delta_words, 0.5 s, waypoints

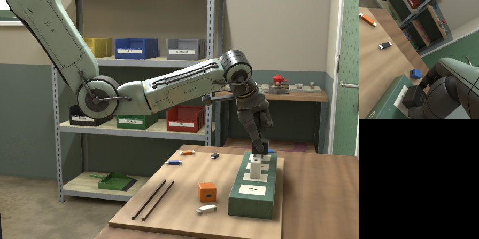R 227 303 1180, 34 94 -6, 24 -2 97, 25, tips 18 26 149, 20 85 150, 8 54 76, -13 52 68. Base. Camera 1201, 0 20 98, 100 -1 0

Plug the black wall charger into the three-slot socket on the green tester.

R down 10 close 15t504526493i503475492m500499501r500500500 B500500500
